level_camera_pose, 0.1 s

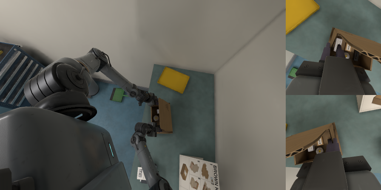R 128 900 64, 65 76 0, -7 6 -100, 2. L 126 899 287, 66 75 3, 11 -6 -99, 23. Base. Head 66 69. Camera 1864, 0 93 36, 100 0 0
R532725266565576500493506400002 L532725322566575503511494401023 B500500500 E500500

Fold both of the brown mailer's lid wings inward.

R532725266565576500493506400000 L531725322566575502511494401027 E499500
